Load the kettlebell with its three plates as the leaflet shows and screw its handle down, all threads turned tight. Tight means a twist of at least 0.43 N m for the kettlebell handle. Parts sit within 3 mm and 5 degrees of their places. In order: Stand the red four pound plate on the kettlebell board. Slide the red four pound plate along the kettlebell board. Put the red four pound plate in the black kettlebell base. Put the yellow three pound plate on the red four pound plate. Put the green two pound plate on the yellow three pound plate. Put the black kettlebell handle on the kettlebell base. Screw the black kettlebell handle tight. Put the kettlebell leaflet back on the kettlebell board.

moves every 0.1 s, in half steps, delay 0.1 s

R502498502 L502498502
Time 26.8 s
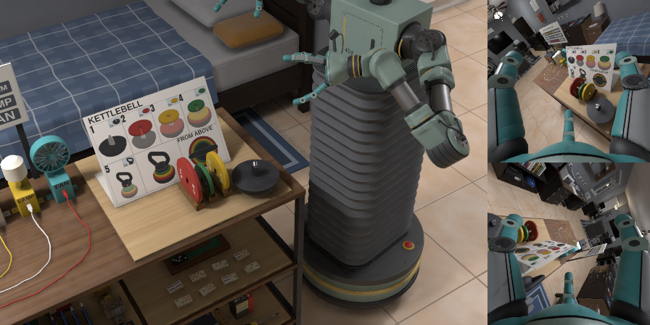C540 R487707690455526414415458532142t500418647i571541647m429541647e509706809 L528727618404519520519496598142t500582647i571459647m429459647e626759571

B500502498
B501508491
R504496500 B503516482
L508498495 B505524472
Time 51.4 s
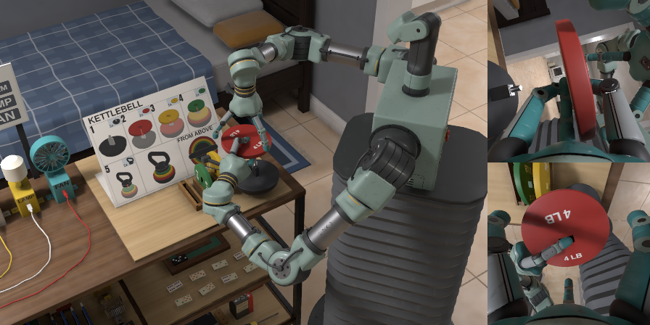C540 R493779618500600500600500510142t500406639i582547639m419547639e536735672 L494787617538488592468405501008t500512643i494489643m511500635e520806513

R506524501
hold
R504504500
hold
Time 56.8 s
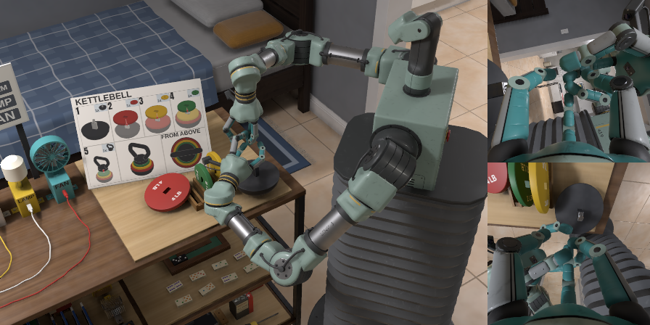C540 R493784618500600500600500510020t500461646i506503648m493503648e536739672 L494786617538485591462407501046t500531647i527485647m473484647e521807513

Rt500505500
Rt500505500
Rt500505500
Rt500505500
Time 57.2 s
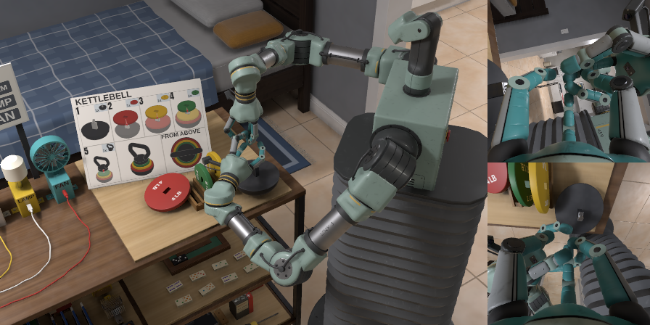C540 R493784618500600500600500510016t500467646i506503648m493503648e536739672 L494786617538485591462407501046t500531647i527485647m473484647e521807513

Rt500505500
Rt500505500
Rt500505500
Rt500505500
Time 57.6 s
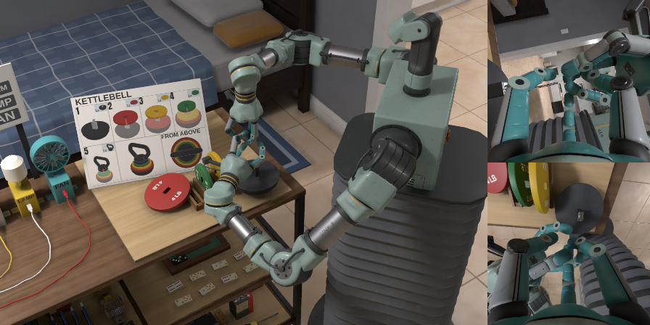C540 R493784618500600500600500510011t500473646i506503648m493503648e536739672 L494786617538485591462407501046t500531647i527485647m473484647e521807513

Rt500505500
Rt500505500
Rt500505500
Rt500505500
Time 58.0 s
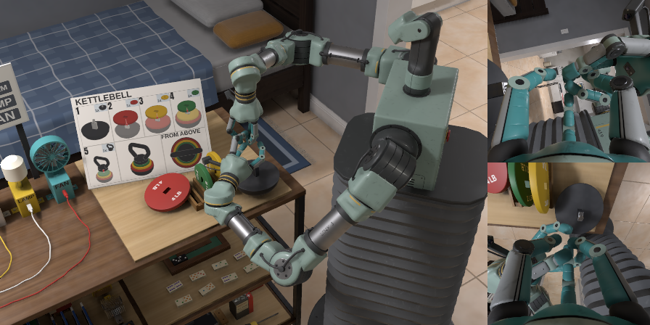C540 R493784618500600500600500510007t500479646i506503648m493503648e536739672 L494786617538485591462407501046t500531647i527485647m473484647e521807513

Rt500505500
Rt500505500
Rt500505500i499500499m501500499
Rt500495500i511507499m490507499
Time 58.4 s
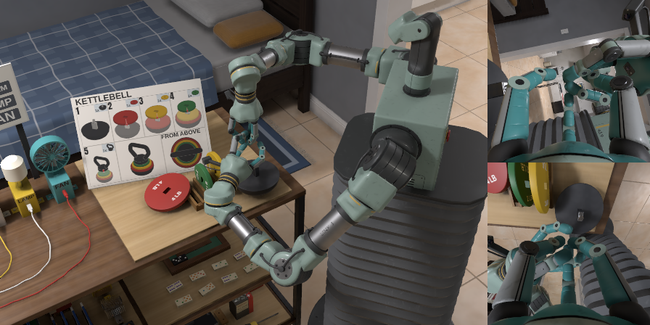C540 R493784618500600500600500510003t500486647i506503648m493503648e536739672 L494786617538485591462407501046t500531647i527485647m473484647e521807513

Rt500485500i518511499m483511499
Rt500477500i524514500m476514500
Rt500474500i525515500m475515500
Rt500473500i525515500m475515500
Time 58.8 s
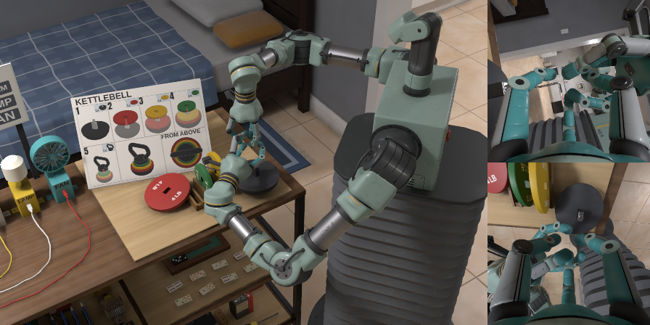C540 R493784618500600500600500510034t500473647i521512647m479512647e536739672 L494786617538485591462407501046t500531647i527485647m473484647e521807513

Rt500473500i525515500m475515500
Rt500474500i525515500m475514500
Rt500474499i525514499m475514499
Rt500479499i521512498m473516496
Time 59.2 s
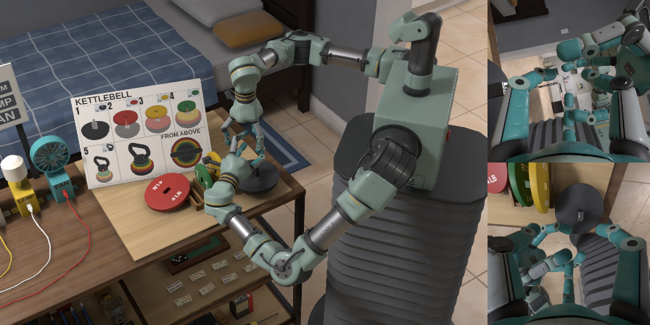C540 R493784618500600500600500510102t500440647i551530648m451528648e536739672 L495786617538485591462407501047t500531647i527485647m472484647e521807513

Rm478514495
Rt500493500m492505498
Rt500495499m501499500
Rm505497502
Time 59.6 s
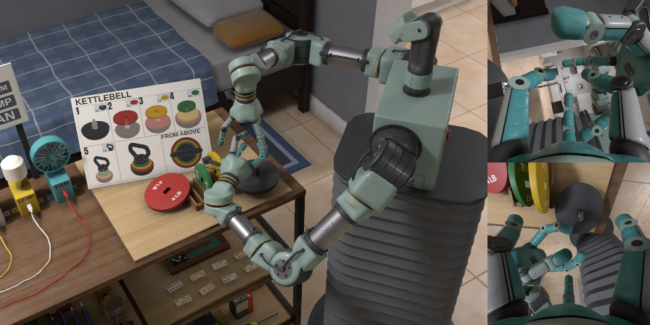C540 R493784618500600500600500510142t500419646i571541646m423544644e536739672 L494786617538485591462407501046t500531647i527485647m473484647e521807513

Rt500500499
Rt500501500 L499496494
L494496483
R504496504 L484496460
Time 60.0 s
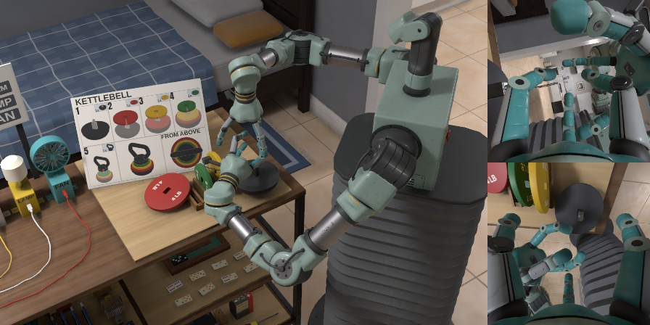C540 R493784618500600500600500510142t500416645i572542646m427542646e536739672 L494786617538485591462407501046t500531647i527485647m473484647e521807513

R507492509 L473498435
R512488519 L465498413496496498500
R519482530500498502500 L462496406492494499500
R527480545502492504500 L464494411483488496500
